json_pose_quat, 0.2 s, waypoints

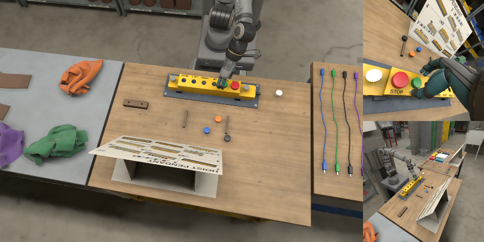R 383 52 91, -1 1 -100, 86 -51 -1, 45, tips 13 10 104, 20 68 105, 6 69 105. Base. Camera 956 25 1035, -37 -12 -92, -16 98 -7
{"arm": {"position": [0.383, 0.052, 0.091], "rotation": [0.007, -0.869, -0.494, -0.001], "gripper": 0.045, "thumb": [0.013, 0.010, 0.104], "index": [0.020, 0.068, 0.105], "middle": [0.006, 0.069, 0.105]}, "base": [0.000, 0.000, 0.000]}

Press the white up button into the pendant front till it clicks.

{"arm": {"position": [0.378, 0.106, 0.114], "rotation": [0.006, -0.854, -0.520, 0.000], "gripper": 0.046}, "base": [0.000, 0.000, 0.001]}
